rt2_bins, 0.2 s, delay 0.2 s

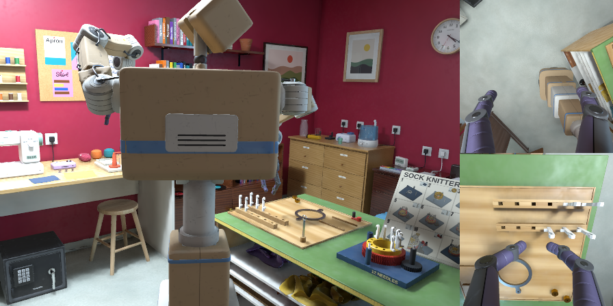R 458 -329 912, -1 0 -100, 88 48 -1, 32, tips 0 -24 146, 0 24 146. L 454 280 1206, 0 0 -100, 0 -100 0, 126, tips 0 75 146, 0 -74 147. Base. Camera -1109 48 1380, 97 -12 -19, -12 -99 2

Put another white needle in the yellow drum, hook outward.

0 131 129 123 129 129 129 191 128 128 128 128 128 128 128 128 128 128 128 128 0 128 128 128 128 128 128 128 128 128
